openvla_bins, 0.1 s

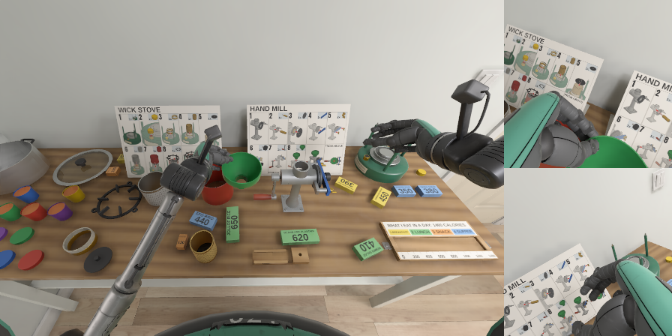R 299 -76 477, -59 -1 81, 70 -50 51, 36, tips 15 21 124, 24 72 126, 6 72 125, -10 40 66, -21 39 60. L -70 -30 567, 58 9 81, 63 58 -52, 0, tips 15 -40 124, 20 -53 126, 5 -54 126, -13 -49 121, -27 -49 110. Base. Head 0 46. Camera 649, 0 -70 -72

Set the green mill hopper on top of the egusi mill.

128 128 128 128 128 128 96 128 128 128 128 128 128 128 128 128 128 128 128 128 128 128 143 121 126 128 130 130 0 128 128 128 128 128 128 128 128 128 128 128 128 128 128 128 128 128 128 128 128
